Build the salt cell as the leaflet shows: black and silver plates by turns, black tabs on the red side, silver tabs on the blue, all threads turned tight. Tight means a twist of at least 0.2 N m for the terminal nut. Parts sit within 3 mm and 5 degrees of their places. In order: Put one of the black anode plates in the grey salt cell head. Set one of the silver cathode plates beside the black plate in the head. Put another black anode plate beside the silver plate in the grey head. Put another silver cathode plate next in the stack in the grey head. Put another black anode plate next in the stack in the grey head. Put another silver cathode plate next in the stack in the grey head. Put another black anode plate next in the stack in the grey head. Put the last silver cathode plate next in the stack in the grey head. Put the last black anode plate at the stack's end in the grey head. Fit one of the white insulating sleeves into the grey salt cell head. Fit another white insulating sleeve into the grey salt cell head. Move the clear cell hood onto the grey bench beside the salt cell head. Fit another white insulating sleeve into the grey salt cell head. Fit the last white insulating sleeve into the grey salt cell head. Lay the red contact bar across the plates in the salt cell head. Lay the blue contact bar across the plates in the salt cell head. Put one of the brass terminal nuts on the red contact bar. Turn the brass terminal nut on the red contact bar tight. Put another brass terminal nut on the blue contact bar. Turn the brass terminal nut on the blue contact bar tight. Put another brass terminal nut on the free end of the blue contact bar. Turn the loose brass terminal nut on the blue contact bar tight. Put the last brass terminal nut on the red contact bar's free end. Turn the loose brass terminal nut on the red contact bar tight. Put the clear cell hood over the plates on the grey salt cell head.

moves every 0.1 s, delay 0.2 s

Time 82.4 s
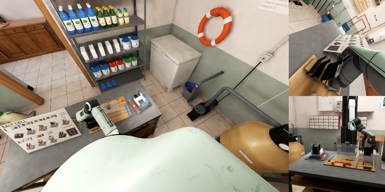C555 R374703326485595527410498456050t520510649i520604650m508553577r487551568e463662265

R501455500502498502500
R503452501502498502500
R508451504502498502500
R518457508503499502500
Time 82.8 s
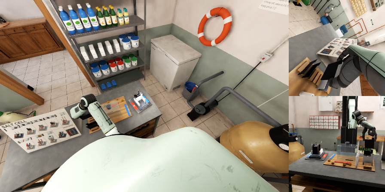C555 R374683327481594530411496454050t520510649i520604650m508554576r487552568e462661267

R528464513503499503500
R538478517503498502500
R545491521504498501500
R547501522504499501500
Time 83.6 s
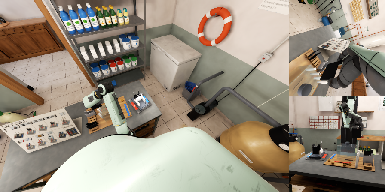C555 R406666342473588539414496449050t520510649i520604650m508554576r487552568e473661273

R547508522504499498500
R547508521504499498500
R546508521505499498500
R546508522505499498500
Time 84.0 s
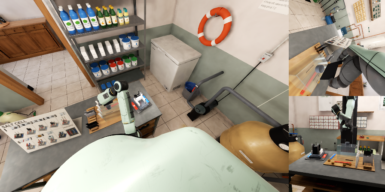C555 R424669350473586543415500447050t520510649i520604650m508554576r487552568e479662274

R546508522504499498500
R546507521504500497500
R545507521505500497500
R545508521505499497500
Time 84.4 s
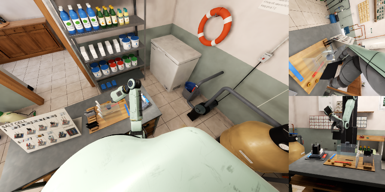C555 R447672361474583549416506446050t520510649i520604650m508554576r487552568e487661277

R546507521504499496500
R546507522504500496500
R545507522504500496500
R545507521503500496500
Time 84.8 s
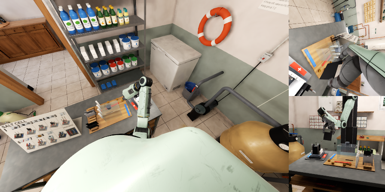C555 R467676371476580555417513445050t520510649i520604650m508554576r487552568e494658283

R543509521500500495500
R532516520495500496500
R519522520490500496500
R507524517486500497500
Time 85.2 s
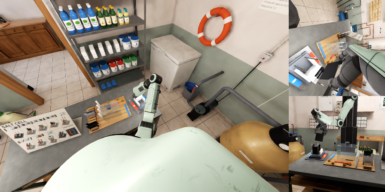C555 R485681381480582554419516444050t520510649i520604650m508554576r487552568e501653291

R498522512485500498500
R495519509486500498500
R495516507487501498500
R496515506488501498500
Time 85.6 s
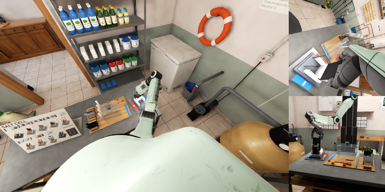C555 R487690385481591537419507441050t520510649i520604650m508554576r487552568e502645301

R497511504492500498500
R499504502497500499500
hold
hold
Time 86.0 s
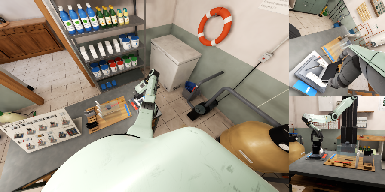C555 R485696387484596522419500441050t520510649i520604650m508554576r487552568e502635312

hold
hold
R498508501
R498514501
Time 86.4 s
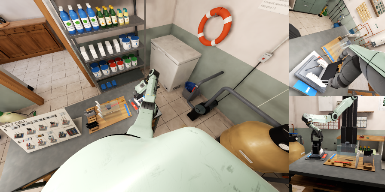C555 R485696387484596523419500441050t520510649i520604650m508554576r487552568e502635312

R499514500
R500511499
R500506499
hold
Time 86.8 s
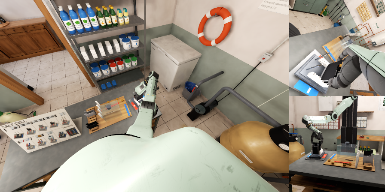C555 R485702387484596522419500441050t520510649i520604650m508554576r487552568e502634312

R500500500
hold
R500501500
R500507501
R500513501
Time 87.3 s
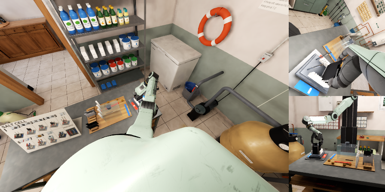C555 R485703387484596523419500441050t520510649i520604650m508554576r487552568e502634313

R499514501
R499513501t500508500i500492500
R500508500t500503500i500497500
Rt500499500i500501500
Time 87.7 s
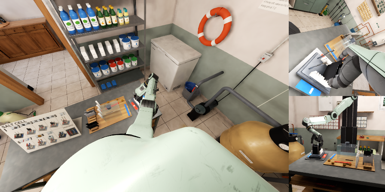C555 R485708388484596522419500441050t520510649i520604650m508554576r487552568e502632314

hold
Rt500499500i500501500
Rt500499500
Rt500497500i500503500
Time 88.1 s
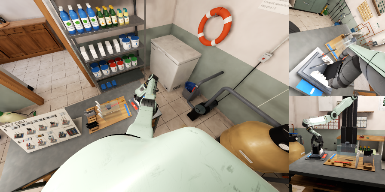C555 R485710388484596523419500441053t520508649i519606650m508554576r487552568e502631315

Rt500493500i500507500m500499504r500499503
Rt500492500i500507500m500499507r500497507
Ri500504500m500500507r500497508
Rm500500507r500498508
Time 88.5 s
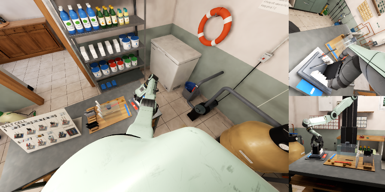C555 R485710388484596523419500441059t520504649i519611650m508553578r487551569e502631315

Rm500500507
Rr500500503
Rm500500504r500500502
hold
